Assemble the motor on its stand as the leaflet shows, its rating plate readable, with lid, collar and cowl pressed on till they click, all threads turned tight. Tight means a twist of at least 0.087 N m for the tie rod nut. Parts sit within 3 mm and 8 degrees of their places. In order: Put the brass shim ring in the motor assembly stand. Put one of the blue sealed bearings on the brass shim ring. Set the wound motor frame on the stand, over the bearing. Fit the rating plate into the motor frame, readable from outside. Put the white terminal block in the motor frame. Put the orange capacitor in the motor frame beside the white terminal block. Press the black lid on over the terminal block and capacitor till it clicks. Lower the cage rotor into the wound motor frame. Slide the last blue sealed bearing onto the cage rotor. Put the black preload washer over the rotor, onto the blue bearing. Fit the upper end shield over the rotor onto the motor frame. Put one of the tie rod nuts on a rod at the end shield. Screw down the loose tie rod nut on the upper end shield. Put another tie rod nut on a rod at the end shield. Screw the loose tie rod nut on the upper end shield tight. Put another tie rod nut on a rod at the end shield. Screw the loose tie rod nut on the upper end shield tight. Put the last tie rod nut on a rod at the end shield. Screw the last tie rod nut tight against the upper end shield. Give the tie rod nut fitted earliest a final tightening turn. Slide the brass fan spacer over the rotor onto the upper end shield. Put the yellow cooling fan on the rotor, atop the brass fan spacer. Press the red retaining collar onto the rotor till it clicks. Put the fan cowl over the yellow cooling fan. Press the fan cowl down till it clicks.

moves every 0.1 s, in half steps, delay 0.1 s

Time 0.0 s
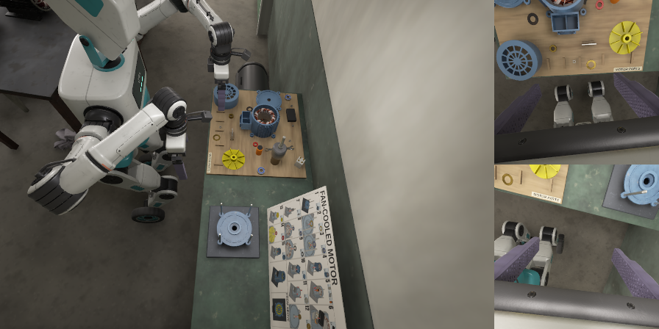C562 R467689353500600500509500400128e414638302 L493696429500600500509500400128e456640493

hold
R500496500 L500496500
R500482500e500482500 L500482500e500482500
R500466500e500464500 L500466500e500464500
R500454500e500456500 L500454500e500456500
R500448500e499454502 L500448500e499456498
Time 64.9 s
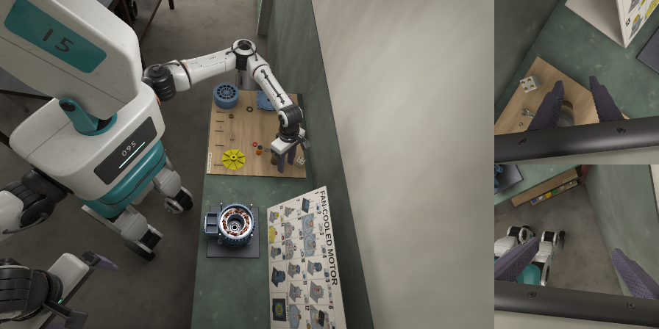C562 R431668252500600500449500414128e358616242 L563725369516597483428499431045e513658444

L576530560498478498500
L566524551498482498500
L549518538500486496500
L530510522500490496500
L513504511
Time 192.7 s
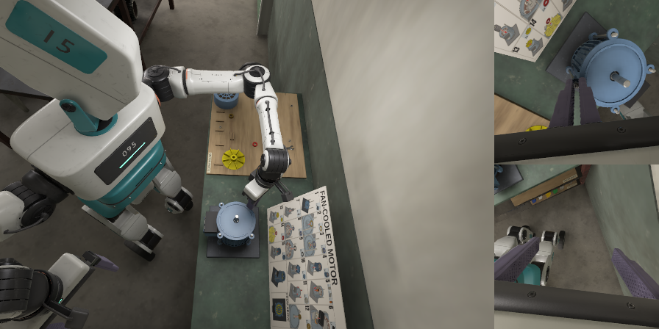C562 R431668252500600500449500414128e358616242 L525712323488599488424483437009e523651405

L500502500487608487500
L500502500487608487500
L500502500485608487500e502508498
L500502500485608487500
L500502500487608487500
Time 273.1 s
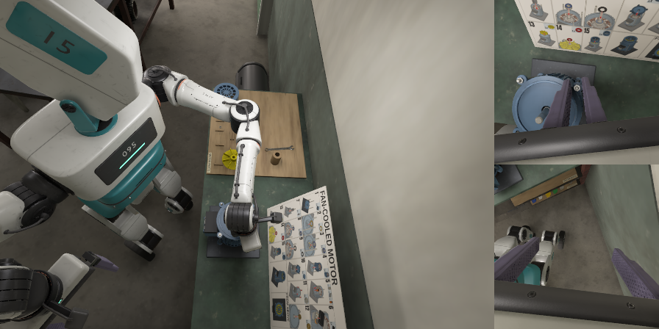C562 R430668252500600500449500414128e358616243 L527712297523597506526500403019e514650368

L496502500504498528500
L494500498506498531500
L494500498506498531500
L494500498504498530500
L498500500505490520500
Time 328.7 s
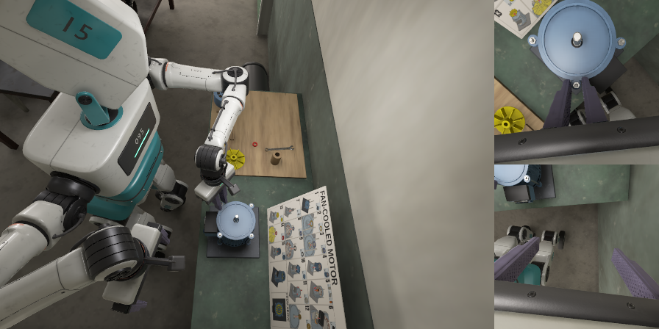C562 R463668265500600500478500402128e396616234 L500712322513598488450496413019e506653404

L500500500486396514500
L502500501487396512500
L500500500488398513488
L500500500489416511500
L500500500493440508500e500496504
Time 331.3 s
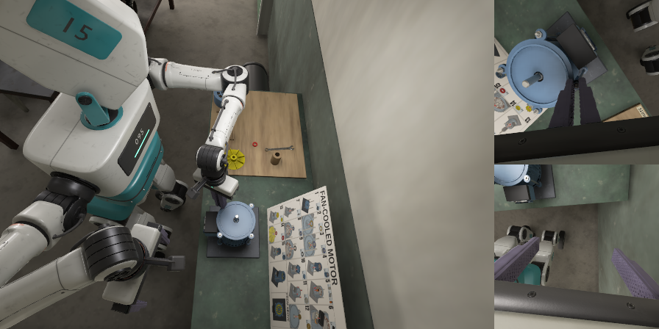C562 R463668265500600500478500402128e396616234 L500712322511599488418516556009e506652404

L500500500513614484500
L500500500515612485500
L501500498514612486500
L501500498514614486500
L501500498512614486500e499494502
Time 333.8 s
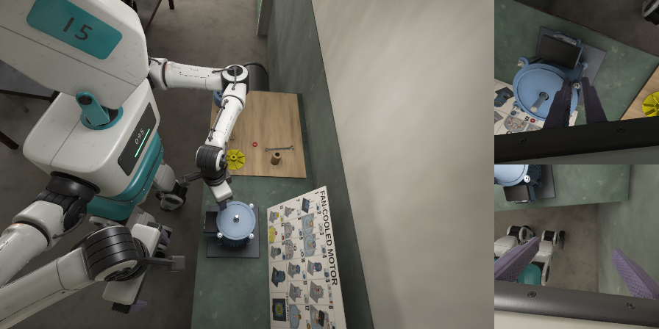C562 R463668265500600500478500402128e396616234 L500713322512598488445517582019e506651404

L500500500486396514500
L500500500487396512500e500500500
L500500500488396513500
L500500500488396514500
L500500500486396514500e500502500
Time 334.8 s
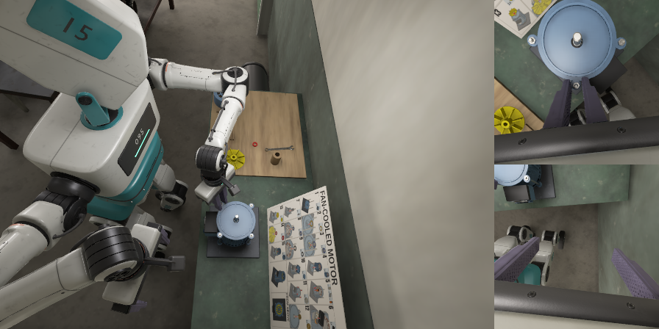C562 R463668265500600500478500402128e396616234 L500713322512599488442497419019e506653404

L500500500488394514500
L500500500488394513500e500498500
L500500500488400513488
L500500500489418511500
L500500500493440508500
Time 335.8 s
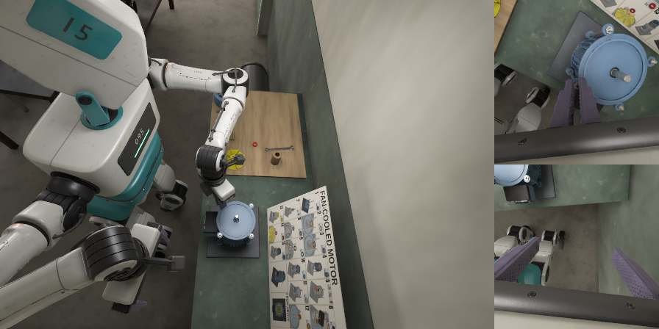C562 R463668265500600500478500402128e396616234 L500713323512599488562483423009e506654404

L501500498501520498500
L501500498504542495500
L501500498508574490500
L501500498512600487500e499490502
L501500498512612486500
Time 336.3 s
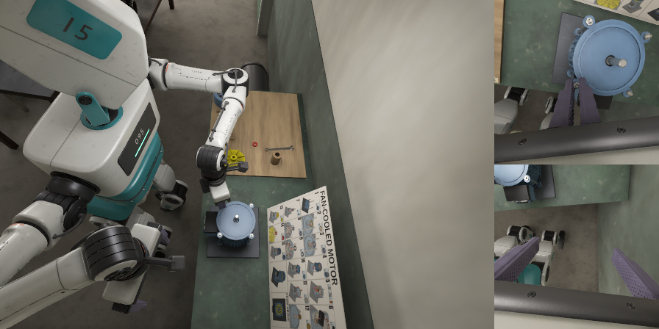C562 R463668265500600500478500402128e396616234 L500713323512599488524486404009e506654404

L501500498512614486500
L501500498512614486500
L501500498512612486500e499492497
L500500500513612484500
L500500500515614485500
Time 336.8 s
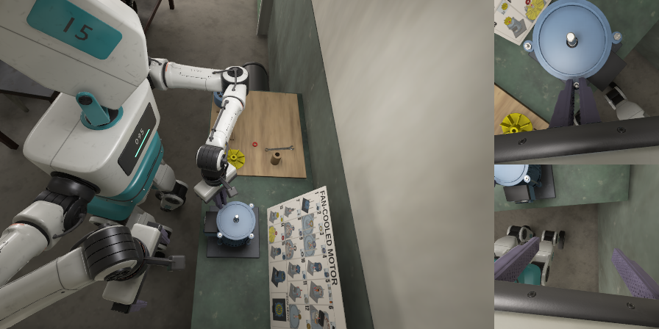C562 R463668265500600500478500402128e396616234 L500713323512599488425501434009e506653404

L500500500514614486500
L500500500514612486500
L500500500513612484500e499494497
L501500498513614484500
L500500500515614485500
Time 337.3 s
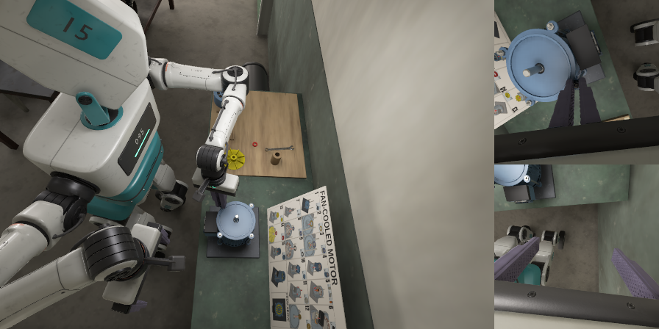C562 R463668265500600500478500402128e396616234 L500713322512599488408516536009e506652404

L500500500515614485500e499494497
L501500498512614486500
L501500498512612486500
L501500498512612486500e499492502
L501500498513614484500
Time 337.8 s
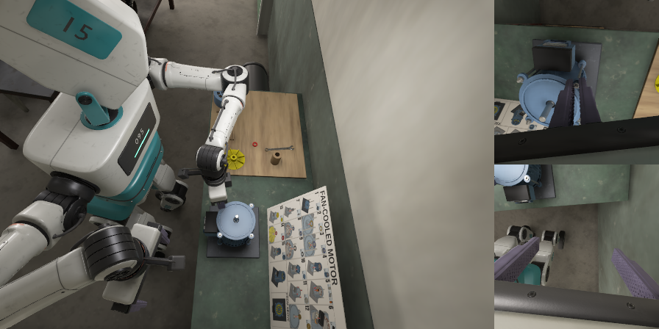C562 R463668265500600500478500402128e396616234 L500713323512599488492513599009e506652404

L501500498513614484500
L501500498514612486500
L501500498514612486500
L501500498512610486510e500496504
L501500498509588489500
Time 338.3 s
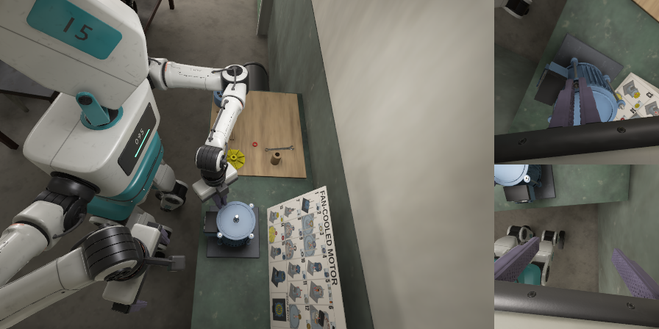C562 R463668265500600500478500402128e396616234 L500713323512599488584496554009e506651404

L501500498507560492500
L501500498504530495500
L500500500501506498500
L499500502497486501500
L500500500496468505500
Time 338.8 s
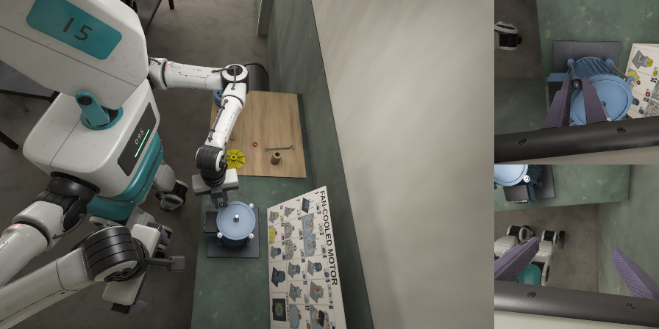C562 R463668265500600500478500402128e396616234 L500713322512598488597490520019e506651404

L500502500493438508500
L500500500489410511500e500500500
L500500500486398514500
L500500500486396514500e500498504
L500500500488396513500
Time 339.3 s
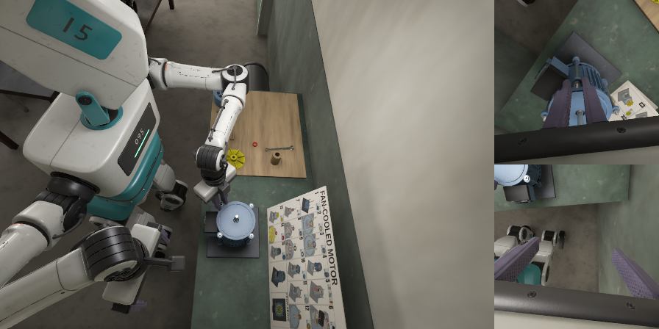C562 R463668265500600500478500402128e396616234 L500713322512598487559503581019e506651404

L500500500488396513500
L500500500486396514500
L499500502486396514500e500500500
L500500500488394514500
L500500500488394513500
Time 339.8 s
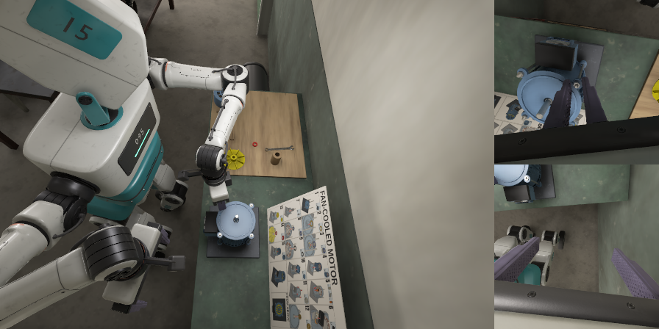C562 R463668265500600500478500402128e396616234 L500713322512598487463516591019e506651405

L500502500488396513500
L500500500486396514500e500500500
L500500500486396514500
L500500500488396513500
L500502500488396513500e500500500
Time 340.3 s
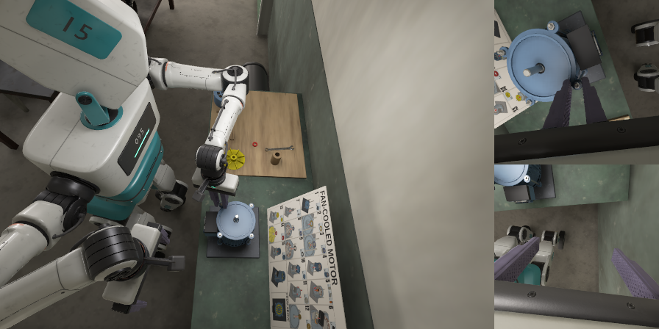C562 R463668265500600500478500402128e396616234 L500713322512598487404515525019e506652404

L500500500486396514500
L502500501486396514500
L502500501488396514500
L500500500488396513500e500498500
L498500499488396513500
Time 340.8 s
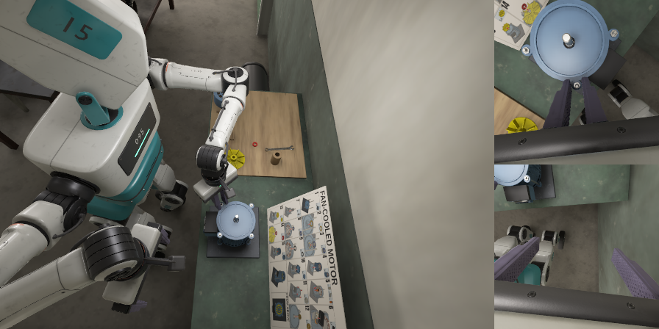C562 R463668265500600500478500402128e396616234 L500713323512599488435499424019e506653404

L498500499486396514500
L500500500486396514500
L502500501488396513500e500500500
L500500500488398513488
L498500499489416511500
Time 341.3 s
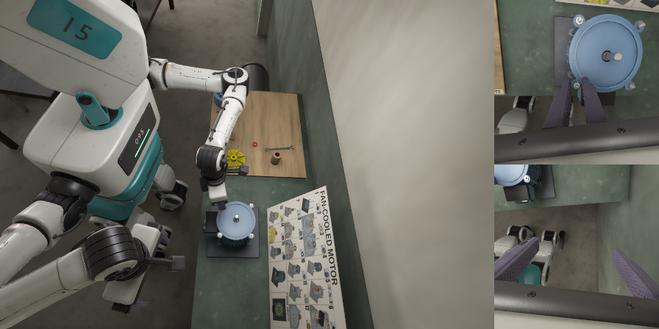C562 R463668265500600500478500402128e396616234 L500713323512599488529485405019e506654404

L500500500493440508500
L500500500496468505500
hold
hold
hold
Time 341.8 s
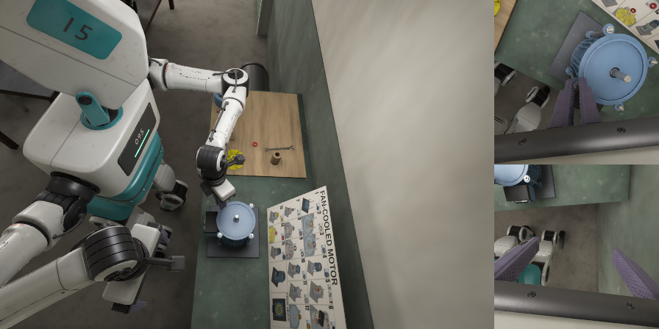C562 R463668265500600500478500402128e396616234 L500713323512599488563483424009e506655404

hold
L501500498502520496500
L501500498505542493500e500492504
L501500498508570490500
L501500498512594487500
L501500498512604487500
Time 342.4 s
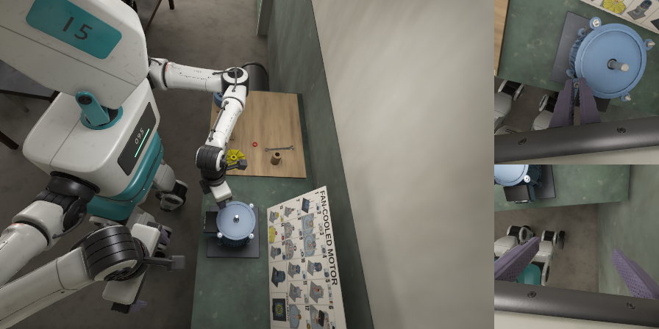C562 R463668265500600500478500402128e396616234 L500713323512599488535485408009e506653404

L501500498512606487500
L501500498512606486500e499492502
L501500498512608486500
L501500498514608486500
L501500498513606488500
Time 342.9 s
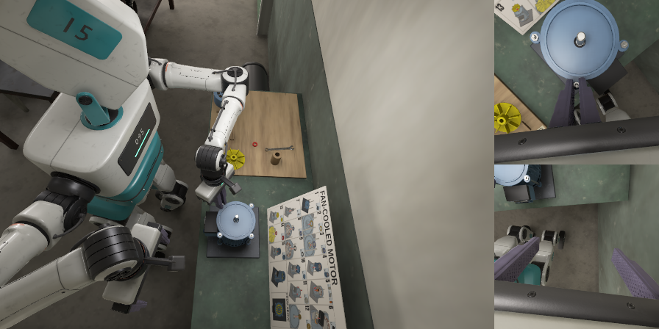C562 R463668265500600500478500402128e396616234 L500713323512599488438498421009e506653404

L501500498512606487500e500494504
L501500498512606486500
L501500498512606486500
L501500498512606486500
L501500498512606486500
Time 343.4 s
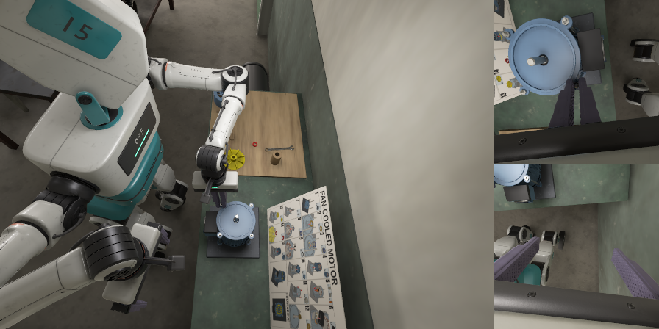C562 R463668265500600500478500402128e396616234 L500713323511599488402513512009e506652404

L501500498512606486500e499492502
L501500498512606486500
L501500498512606486500
L501500498512606486500
L501500498512606486500
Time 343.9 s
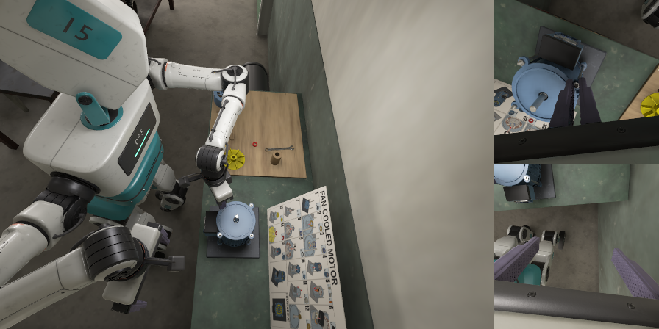C562 R463668265500600500478500402128e396616234 L500713323512599488461515591009e506651404

L501500498512606486500e500494504
L501500498512602487510
L501500498508584490500
L501500498506560492500
L501500498502530494500
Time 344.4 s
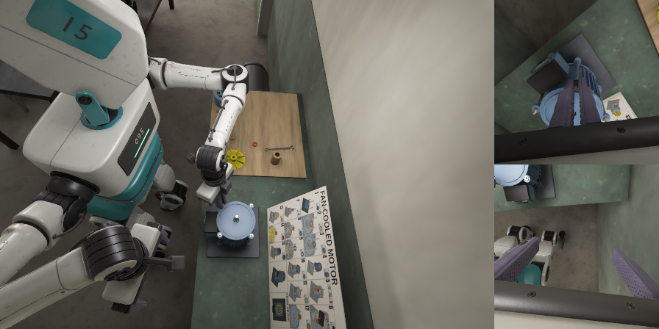C562 R463668265500600500478500402128e396616234 L500713323512599488552504585009e506651404

L501500498500506500500
L500500500498486504500
L502500501496468505500
L500500500493444506500e500496504
L499502502490422509500
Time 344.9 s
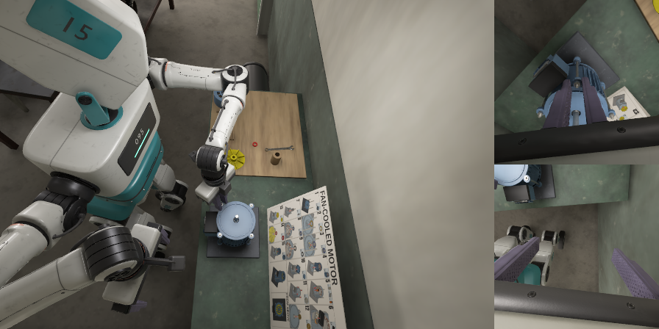C562 R463668265500600500478500402128e396616234 L500713322512599488554504584019e506652404

L500500500489412511500
L500500500489414511481
L500500500492426510500e500500500
L500500500493442508500
L500500500496468505500
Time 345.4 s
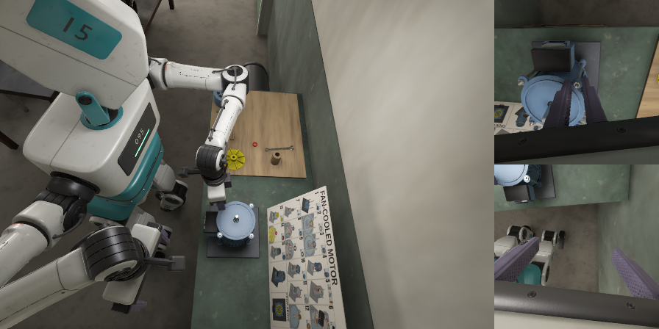C562 R463668265500600500478500402128e396616234 L500713322512598488481515597019e506652404

hold
hold
hold
hold
hold
L501500498502520496500
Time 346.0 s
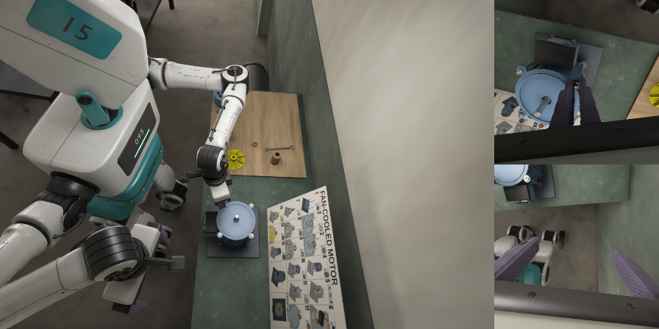C562 R463668265500600500478500402128e396616234 L500713323512599488467515593009e506652404

L501500498504538495500
L501500498504540495500
L501500498504540495500
L501500498506550492500e499492502
L501500498506562492500
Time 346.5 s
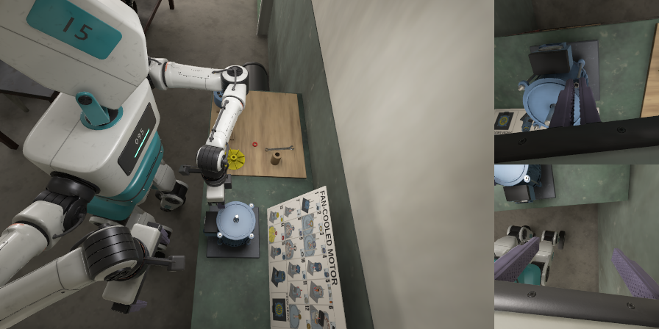C562 R463668265500600500478500402128e396616234 L500713323511599488501512599009e506652404

L501500498506560492500
L501500498505550493500
L501500498504538495500
L501502498502530496500
L500502500502518496500
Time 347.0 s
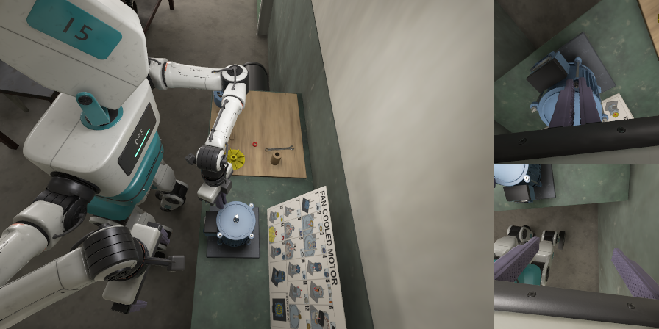C562 R463668265500600500478500402128e396616234 L500713323512599488546505589009e506651404

hold
hold
L500502500500502500510
hold
hold
hold
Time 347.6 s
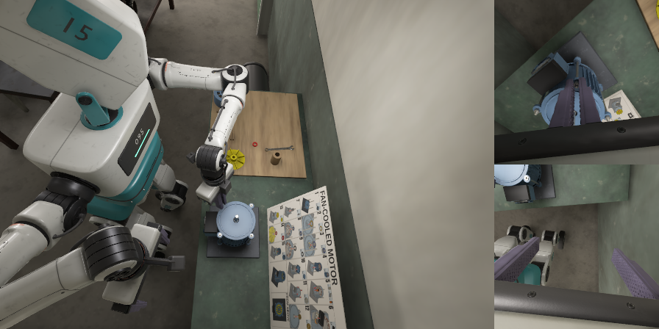C562 R463668265500600500478500402128e396616234 L500713323512598488550504586010e506651404

hold
hold
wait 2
L500486500
L503470499500498500500
L509458499501486503500
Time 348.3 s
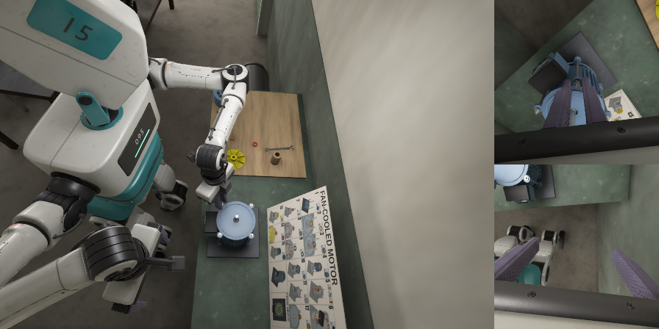C562 R463668265500600500478500402128e396616234 L500711322512598488550505586019e506651404

L516454502504472506500
L531464504506454511500e493472486
L542478502507438516500
L550494503505424519500
L553506502502416520500
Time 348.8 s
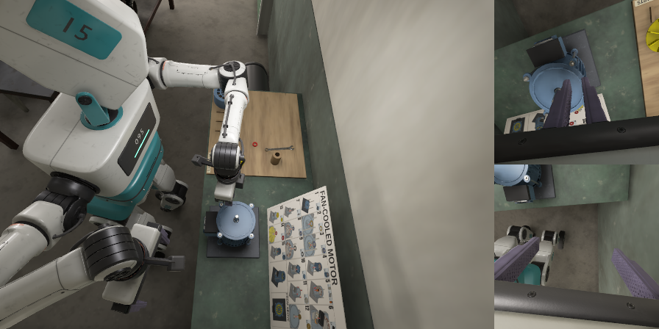C562 R463668265500600500478500402128e396616234 L506702323507600495518504598019e505645401

L556510501500414522500
L555510499496416520500e502512494
L549510496495426517500e502510501
L543508496495438513500e502510505
L529506497494458508500
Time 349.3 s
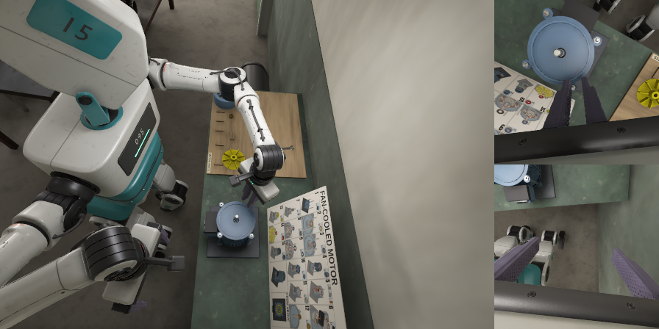C562 R463668265500600500478500402128e396616234 L522704323489599492438499578019e505648398

L516504498496476505500
hold
hold
hold
hold
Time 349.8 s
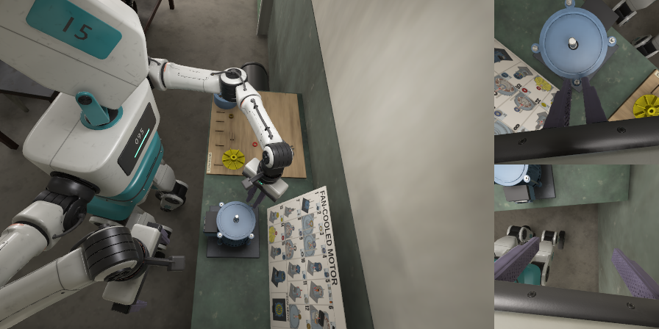C562 R463668265500600500478500402128e396616234 L525705322487598488426499567019e505650399

L502508501500494500500
L500518500502490501500
L500528500502490501500
L500532500502492501500
L500526500500494500500
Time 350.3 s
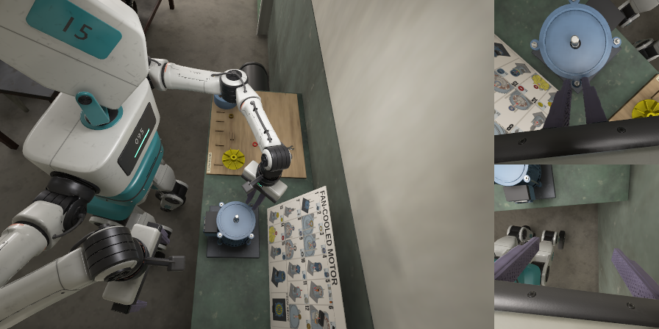C562 R463668265500600500478500402128e396616234 L525708322488598488422498563019e506652400

L500516500500498500500
L500508500
hold
hold
L500500500500500500481
hold
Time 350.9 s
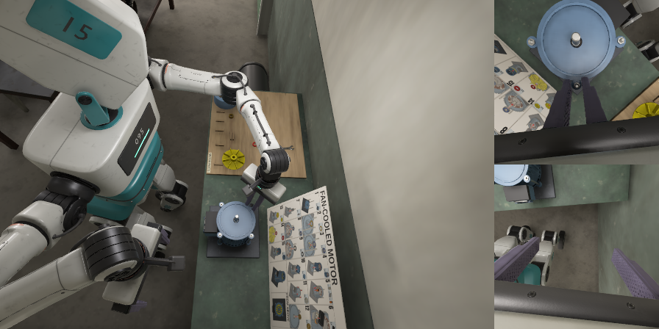C562 R463668265500600500478500402128e396616234 L525713323488599488421498561019e506654400

hold
hold
hold
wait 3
L500500500498514499500
L500500500497526497500
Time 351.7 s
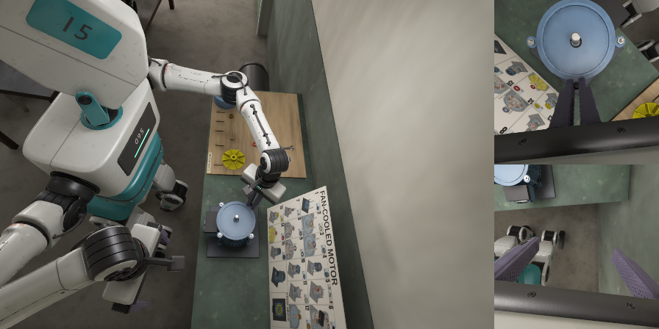C562 R463668265500600500478500402128e396616234 L525713323488599488421497561009e506654400

L500500500495530496500
L500500500495530496500
L500500500495530496500e500498504
L500500500495528496500
L500500500495522496500
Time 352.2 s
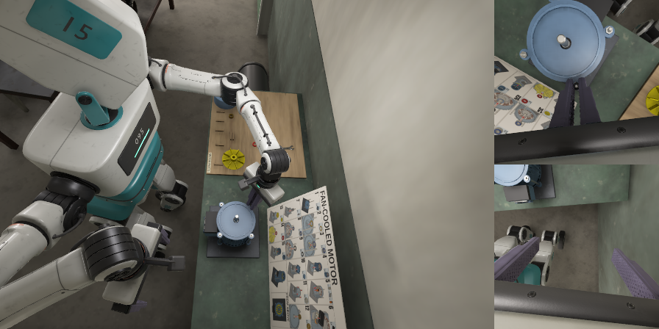C562 R463668265500600500478500402128e396616234 L525713323487598488440502580009e506655400

L500500500497514497500
L500500500499512497500
L500500500498512499500
L500500500498510499500
L500500500498512499500
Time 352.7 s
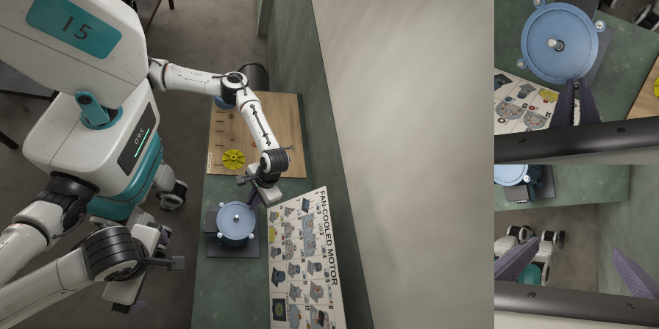C562 R463668265500600500478500402128e396616234 L525713323488598488452505588009e506655400

L500500500497520497500
L500500500495524496500
L500500500497518497500
hold
hold
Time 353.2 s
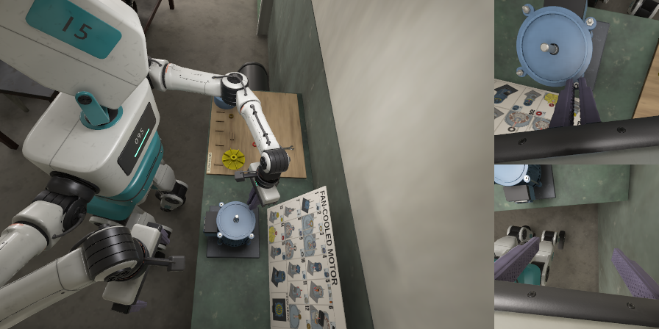C562 R463668265500600500478500402128e396616234 L525713323488599488466507594009e506655400

L500500500500502500510
hold
hold
hold
hold
hold
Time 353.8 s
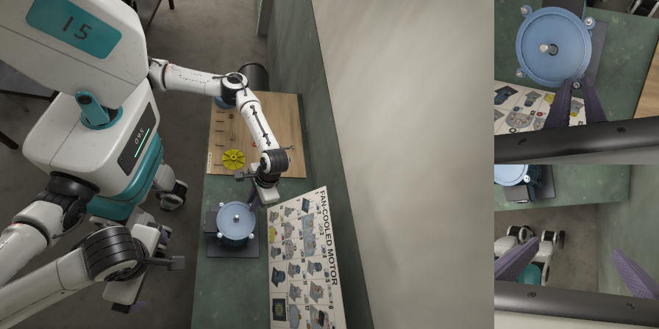C562 R463668265500600500478500402128e396616234 L525713323488599488468507594019e506655400

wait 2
L500488500
L500474500
L498462510500498500500
L497460523500496500500e501474524
L494472547501492498500
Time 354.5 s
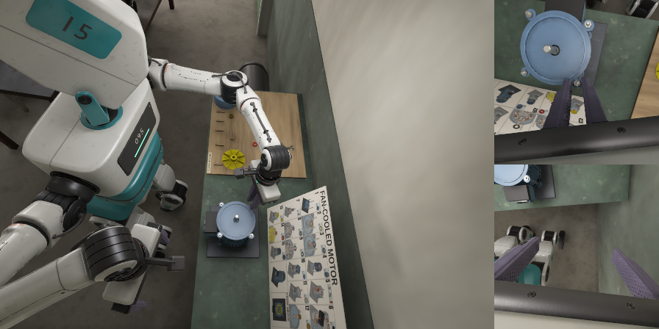C562 R463668265500600500478500402128e396616234 L525708323488599488467507594019e506653401

L489490569503488499516
L487510585503486499500
L486528598503484499519
L483534603504482500500e491516607
L483534603504482500500e483508599
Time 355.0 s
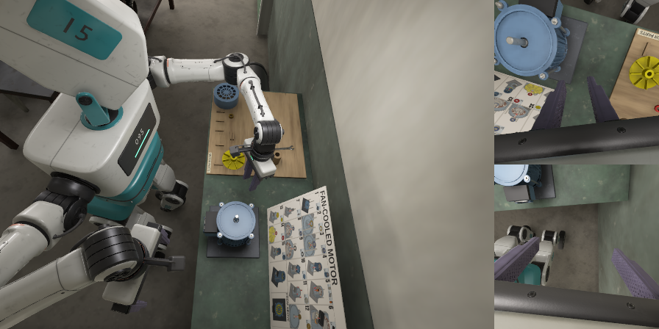C562 R463668265500600500478500402128e396616234 L522707343492599488456507590038e507653422

L484534602505484498500
L484534602505484498500
L483534603504484500500
L484534603504484500500
L483534603504482500500
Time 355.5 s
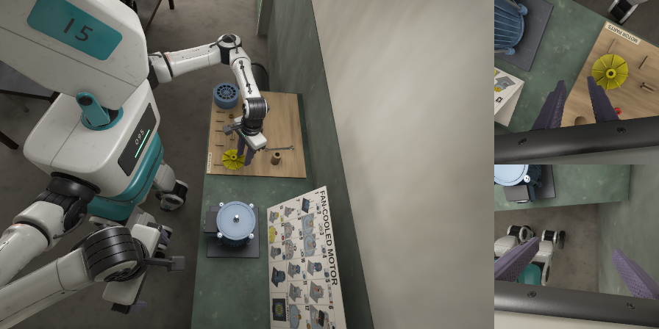C562 R463668265500600500478500402128e396617234 L518716372496599490442505581038e499657450

L483534603504482500500e444510579
L483534603504484500500e437508576
L482534603504484500500e432506571
L482534603506482500500
L484532602504482500500
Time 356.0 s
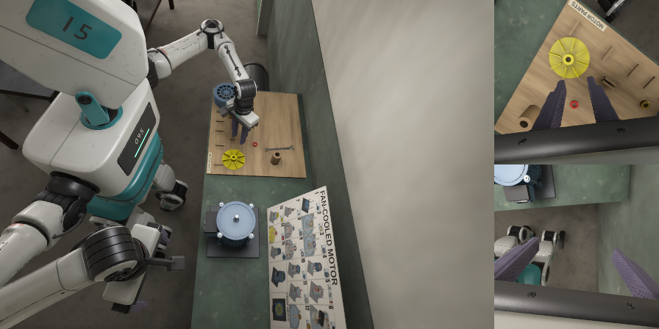C562 R463668265500600500478500402128e396616234 L513725398498600493431504572038e481660473

L483534603504484500500
L483532603507484499500
L484532602506484500500
L485532600504484500500
L485530589504484500500
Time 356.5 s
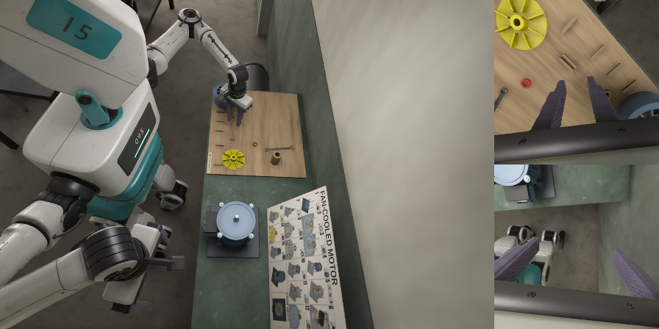C562 R463668265500600500478500402128e396616234 L509734427500600497420502560038e459661487

L487524575504486500500
L492516551503492499500
L495508528502496501500
L497504512502498501500
hold
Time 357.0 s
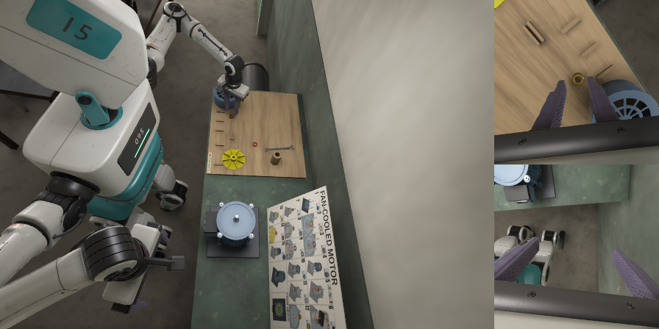C562 R463668265500600500478500402128e396616234 L505741447500600499413500550038e446660491

hold
hold
L500510500
L502522501
L502534501
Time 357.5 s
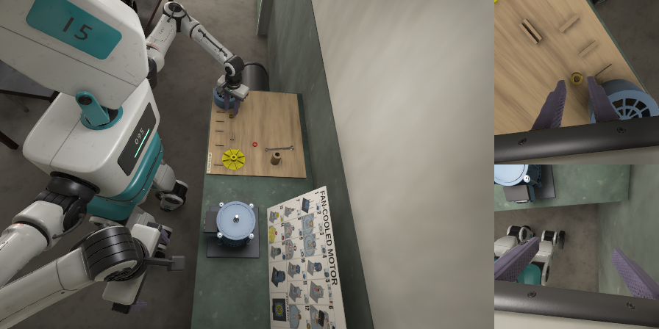C562 R463668265500600500478500402128e396616234 L505742448500600500413500550038e446660491

L500542500
L501534498
L500522500
hold
L500502500
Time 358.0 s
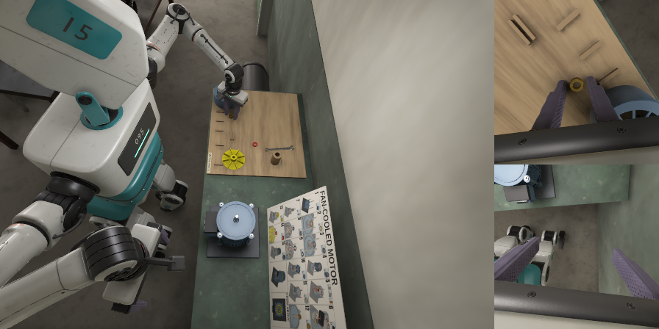C562 R463668265500600500478500402128e396616234 L505751448500600500413500550038e448661491

hold
hold
L500500500500500500480
hold
hold
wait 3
